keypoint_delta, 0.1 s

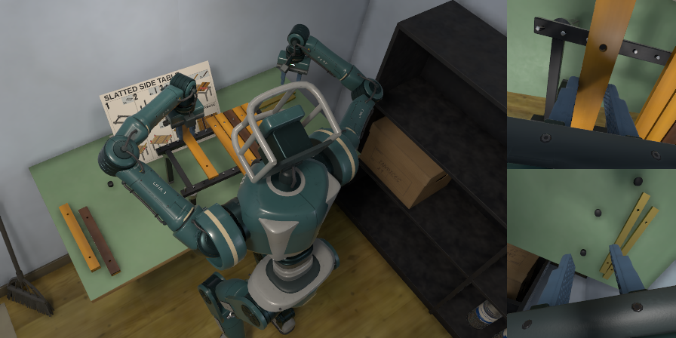R 216 1143 1224, 0 100 1, -96 0 26, 42. L -138 1127 945, 0 100 -1, 85 1 53, 31. Base. Camera 1416, 6 81 59, 100 -7 0

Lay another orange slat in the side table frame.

R500500500500500500500500500 L552514527475500485527500517 B500500500
